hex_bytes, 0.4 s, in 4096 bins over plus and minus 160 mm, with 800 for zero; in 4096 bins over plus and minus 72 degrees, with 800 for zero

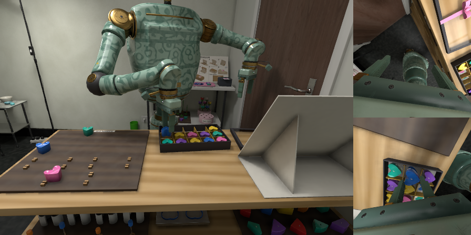R -26 299 656, 1 100 1, -53 0 85, 39. L 351 217 906, -1 100 0, -66 -1 -75, 110. Base. Camera 366, 1 37 93, 100 -2 0

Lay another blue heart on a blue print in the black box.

7FE801902800800800A8A800800800800800800000800800800
